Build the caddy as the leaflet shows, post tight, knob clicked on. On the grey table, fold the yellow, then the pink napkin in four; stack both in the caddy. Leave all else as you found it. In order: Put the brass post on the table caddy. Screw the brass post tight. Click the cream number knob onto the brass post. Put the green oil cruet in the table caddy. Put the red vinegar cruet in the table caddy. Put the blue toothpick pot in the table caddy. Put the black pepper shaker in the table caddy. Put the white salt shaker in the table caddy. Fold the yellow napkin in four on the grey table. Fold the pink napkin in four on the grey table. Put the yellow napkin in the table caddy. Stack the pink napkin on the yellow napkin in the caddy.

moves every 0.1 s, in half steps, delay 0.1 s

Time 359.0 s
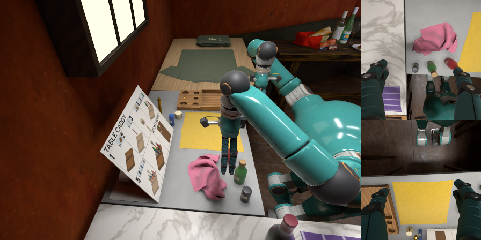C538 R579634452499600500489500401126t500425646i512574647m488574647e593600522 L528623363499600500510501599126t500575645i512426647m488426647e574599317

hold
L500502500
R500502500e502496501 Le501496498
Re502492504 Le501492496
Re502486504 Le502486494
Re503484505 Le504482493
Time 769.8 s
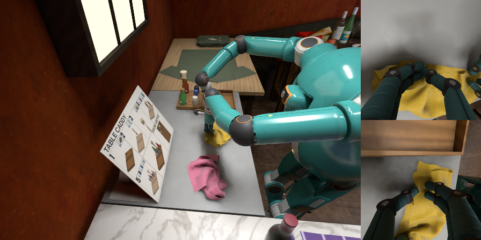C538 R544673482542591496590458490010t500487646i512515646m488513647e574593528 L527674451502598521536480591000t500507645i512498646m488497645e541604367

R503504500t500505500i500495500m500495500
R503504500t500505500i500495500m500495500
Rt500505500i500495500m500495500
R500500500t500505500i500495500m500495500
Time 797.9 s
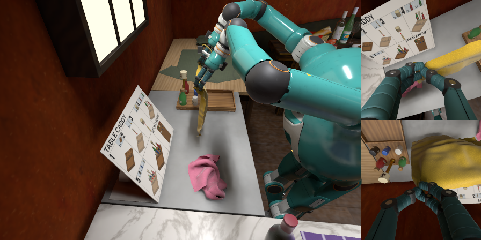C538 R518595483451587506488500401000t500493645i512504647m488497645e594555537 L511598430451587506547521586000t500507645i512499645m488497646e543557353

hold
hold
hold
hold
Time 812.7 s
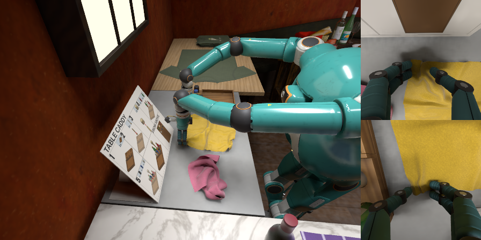C538 R500673486500600500488500401034t500474646i512525646m488525646e564591516 L494673433500600500518500598034t500526645i512475646m488475647e543600378

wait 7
R500498500 L498496499
R500486506 L498482490
R501470514 L499464483t500501500i500499500m500499500
R501446514500498500500 L500442484500496500500
R502426504500496500500t500499500i500501500m500501500 L506426490498494499500
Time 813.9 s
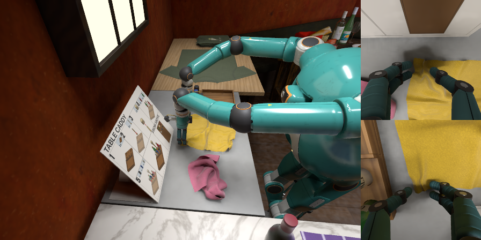C538 R500670487500600500488500401034t500474646i512525646m488525646e565590517 L493669431500600500518500598035t500526645i512475646m488475647e541598375

R502438486500486500500 L519442493498484499500
R499468465500474500500m500501500e491480486 L535474493500470500500
R498492451500466500500e484490476 L543496490498462499500
R497496445500462500500 L545498488498462499500
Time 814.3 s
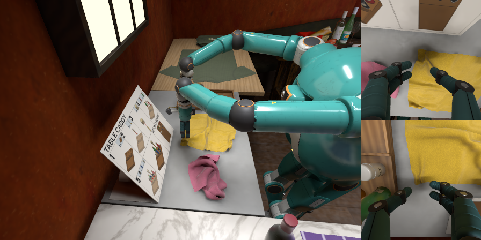C538 R500658483500600500502500400035t500473646i512526646m488525647e564583516 L499658429499600500501500600036t500527645i512474646m488474647e539592366

R499496446500462500500 L546498490500462500500
R499500446500462500500 L546502490501460498500
R499498446500462500500 L543498490500460497500
R497498445500462500500 L543498490498460499500
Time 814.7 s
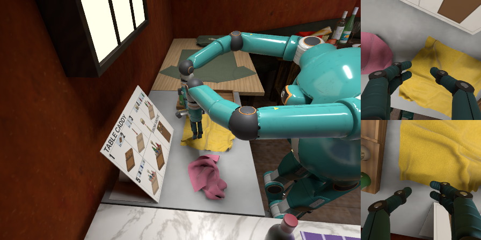C538 R500658473500600500527500404035t500473646i512526646m488526647e562584512 L507657427499600500476500597036t500527645i512474646m488474647e538592359

R497498445499462502500 L546500490498462499500
R499500446499462502500 L546500490498462499500
R499500446500462500500 L545498491498460499500
R499498446500462500500e486498461 L545498491500460500500
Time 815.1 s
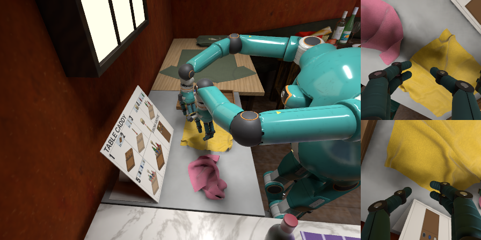C538 R499657461500600500553500415035t500473646i512526646m488526647e558585505 L517657425500600500449500586036t500527645i512474646m488474647e538592354

R499498446500462500500e486496461 L546498490500462500500
R499498446500462500500 L545498488498462499500
R499502446500464500500 L545500491500460497500
R496496446499462502500 L545498491500460500500
